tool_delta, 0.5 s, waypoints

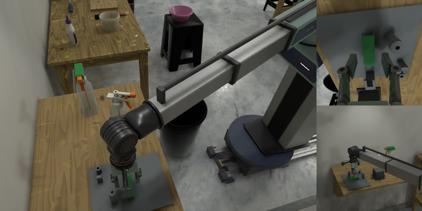R -88 679 334, 0 100 0, -97 0 -22, 51. Camera 1543, 1 72 69, 100 -1 0

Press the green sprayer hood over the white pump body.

R499499525500500499490
